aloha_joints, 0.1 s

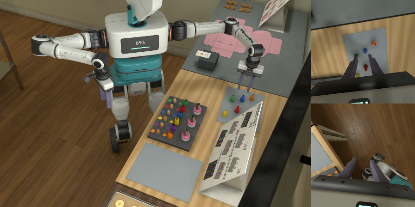R joints 124 52 -109 118 -68 88 132, 381 -220 175, 0 0 -100, -94 -34 0, 57. L joints 105 91 -98 95 91 -97 -32, 361 552 107, 0 -1 -100, 58 82 -1, 42. Torso joints 294. Base. Camera 1446 -227 1223, -68 17 -71, 22 98 2
[1.834, 1.597, -1.709, 1.649, 1.587, -1.693, -0.562, 0.33, 2.163, 0.914, -1.908, 2.059, -1.193, 1.540, 2.306, 0.45, 0.294, 0.000, 0.000, 0.000]

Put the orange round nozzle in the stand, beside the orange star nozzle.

[1.795, 1.574, -1.705, 1.472, 1.564, -1.658, -0.725, 0.33, 2.163, 0.913, -1.908, 2.058, -1.193, 1.541, 2.306, 0.45, 0.294, 0.000, 0.000, 0.000]
